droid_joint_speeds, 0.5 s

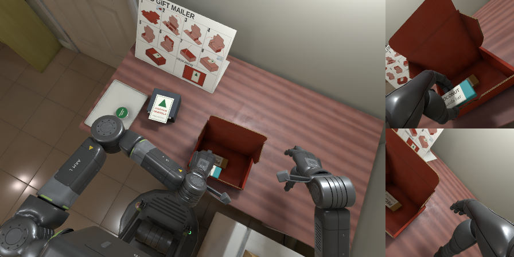R joints 73 61 -50 97 77 -89 18, 487 -342 1127, -17 -1 -99, 96 22 -17, 96, tips 15 -12 123, 21 105 124, 4 106 126, -13 107 121, -28 104 102. L joints 77 1 -87 104 41 -103 97, 397 -101 1006, 0 1 -100, -100 -4 0, 37, tips 15 -20 124, 24 -72 126, 6 -72 125, -10 -41 61, -21 -40 56. Torso joints 369. Base. Camera 273 -99 1870, 26 12 -96, 44 -90 1

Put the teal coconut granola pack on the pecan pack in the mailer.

[0.00, 0.00, 0.00, 0.00, 0.00, 0.00, 0.00, 0.00, 0.000, 0.000, 0.000, 0.000, 0.000, 0.000, 0.000, 0.000, 0.000, 0.000, 0.000, 0.000, 0.000, 0.000, 0.000, -0.17, -0.05, -0.12, -0.51, -0.20, 0.42, -0.18, 0.76, 0.000, 0.000, 0.000, 0.000, 0.000, 0.000, 0.000, 0.000, 0.000, 0.000, 0.000, 0.000, 0.000, 0.000, 0.000, 0.000, 0.000, 0.000, 0.000]
